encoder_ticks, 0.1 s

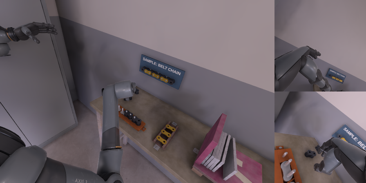R joints 8 37 -4 114 23 -62 14, 614 -341 90, 29 -7 -95, 95 11 28, 35, tips 17 21 123, 26 73 125, 6 72 124, -13 40 66. L joints 46 73 -47 97 8 27 139, 628 126 365, -3 -98 -19, -91 10 -39, 96, tips 17 13 122, 29 -106 123, 6 -107 125, -18 -107 121. Torso joints 648. Base. Camera 33 -461 568, 80 10 -60, 20 -97 10
2134,2471,2001,3340,2311,1339,2205,35,17,21,123,26,73,125,6,72,124,-13,40,66,2567,2876,1508,3157,2142,2357,3627,96,17,13,122,29,-106,123,6,-107,125,-18,-107,121,648,0,0,2048

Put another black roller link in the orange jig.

2189,2513,1982,3275,2439,1362,2096,35,17,21,123,26,72,125,6,72,124,-13,40,66,2567,2876,1509,3157,2142,2357,3627,96,17,13,122,29,-106,124,6,-107,125,-18,-107,121,648,0,0,2048
